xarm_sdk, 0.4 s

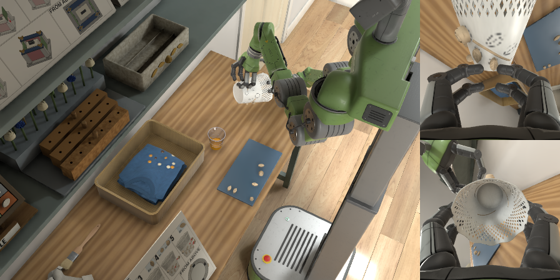R 437 -246 161, 57 81 14, 63 -32 -71, 112, tips 18 -64 147, 18 64 147, -18 64 147, -18 -62 147. L 509 -154 230, 20 27 -94, -80 60 0, 20, tips 19 18 131, 18 -18 131, -18 -18 131, -18 18 131. Base. Camera -22 1138 1606, 28 -55 -78, -87 -49 3
right.set_servo_cartesian([437.1, -246.4, 161.4, -78.9, -43.6, -42.8])
right.set_gripper_position(755)
right.move_thumb(18.4, -64.5, 147.0)
right.move_index(18.4, 63.6, 147.0)
right.move_middle(-18.4, 63.6, 146.9)
right.move_ring(-18.4, -62.3, 147.1)
left.set_servo_cartesian([508.7, -153.8, 230.4, 179.9, 19.5, -127.0])
left.set_gripper_position(134)
left.move_thumb(18.8, 17.8, 130.6)
left.move_index(18.4, -18.1, 130.6)
left.move_middle(-18.4, -17.6, 130.7)
left.move_ring(-18.4, 17.8, 130.8)
base.move(0.0, 0.0, 0.0)

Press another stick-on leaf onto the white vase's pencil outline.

right.set_servo_cartesian([437.0, -246.1, 161.9, -78.6, -43.6, -43.0])
right.set_gripper_position(654)
right.move_thumb(17.5, -37.4, 150.0)
right.move_index(19.4, 21.6, 147.9)
right.move_middle(-17.4, 20.6, 147.9)
right.move_ring(-17.4, -25.3, 148.1)
left.set_servo_cartesian([507.1, -152.8, 233.6, 180.0, 19.5, -127.0])
left.move_index(18.4, -18.0, 131.0)
left.move_middle(-18.4, -17.8, 130.9)
left.move_ring(-18.4, 18.1, 130.9)
base.move(-0.1, 0.0, 0.0)
